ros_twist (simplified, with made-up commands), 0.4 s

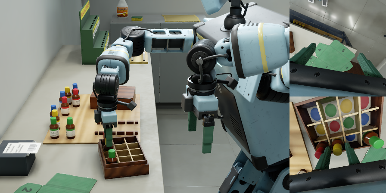R 505 -12 82, 1 -1 -100, -4 100 -1, 37. L 313 399 283, 0 0 -100, 0 100 0, 110. Base. Camera 617 1297 761, -17 -92 -37, -98 18 0

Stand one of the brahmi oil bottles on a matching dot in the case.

right_twist: {linear: {x: 0.004, y: -0.013, z: 0.084}, angular: {x: 0.00, y: 0.00, z: 0.00}}
right_gripper: {position: 0.045}
left_twist: {linear: {x: 0.000, y: 0.000, z: 0.000}, angular: {x: 0.00, y: 0.00, z: 0.00}}
left_gripper: {position: 0.110}
cmd_vel: {linear: {x: 0.000, y: 0.000}, angular: {z: 0.000}}
